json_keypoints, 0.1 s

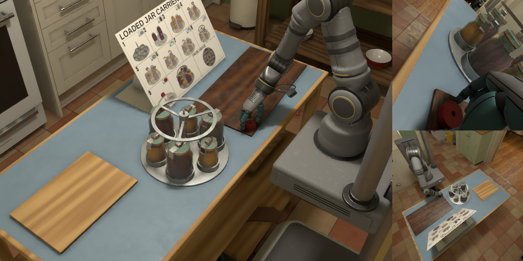R 343 6 821, 0 0 -100, 36 93 0, 29, tips 13 11 104, 12 68 105, 5 37 62. Base. Camera -148 986 1816, 42 -59 -69, -81 -59 0
{"arm": {"points": [343.7, 6.5, 941.5, 334.6, -16.5, 821.6, 352.0, 28.9, 821.4], "thumb": [12.6, 10.9, 104.3], "index": [12.3, 67.6, 105.3], "middle": [5.0, 36.7, 62.0]}, "base": [0.0, 0.0, 0.000]}

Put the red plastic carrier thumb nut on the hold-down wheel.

{"arm": {"points": [343.7, 6.5, 941.6, 336.0, -13.2, 821.6, 350.8, 25.4, 821.5], "thumb": [12.6, 15.9, 104.2], "index": [12.3, 62.6, 105.3], "middle": [5.0, 36.7, 62.1]}}
